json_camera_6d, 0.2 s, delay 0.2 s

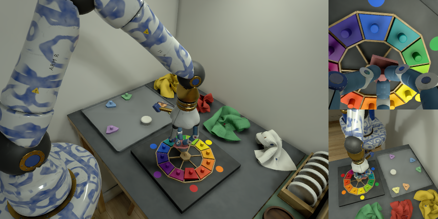R 57 103 738, -5 77 63, 74 -40 55, 7, tips 0 -12 146, 9 5 146, -10 6 146. Base. Camera 611, 6 -78 -62
{"arm": {"position": [0.057, 0.103, 0.738], "rotation": [-0.676, -0.493, 0.548, 0.735, -0.400, 0.547], "gripper": 0.007, "thumb": [0.000, -0.012, 0.146], "index": [0.009, 0.005, 0.146], "middle": [-0.010, 0.006, 0.146]}, "base": [0.000, 0.000, 0.000]}

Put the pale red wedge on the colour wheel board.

{"arm": {"position": [0.079, 0.148, 0.695], "rotation": [-0.822, -0.386, 0.418, 0.567, -0.492, 0.660], "gripper": 0.000, "thumb": [0.000, -0.005, 0.142], "index": [-0.001, 0.000, 0.140], "middle": [0.000, 0.000, 0.140]}, "base": [0.000, 0.000, 0.000]}
